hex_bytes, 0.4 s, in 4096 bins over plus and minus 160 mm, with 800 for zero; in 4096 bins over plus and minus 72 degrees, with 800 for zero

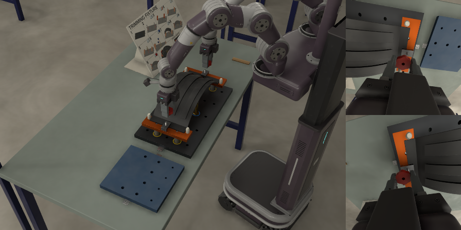R 167 1164 1579, 0 100 0, -47 0 -88, 37. L -20 1142 1214, 1 100 1, -49 1 -87, 39. Base. Camera 1320, 0 69 72, 100 0 0

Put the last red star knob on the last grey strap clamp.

7D885485F8017F6785B717CF89993D802803631B73800800800
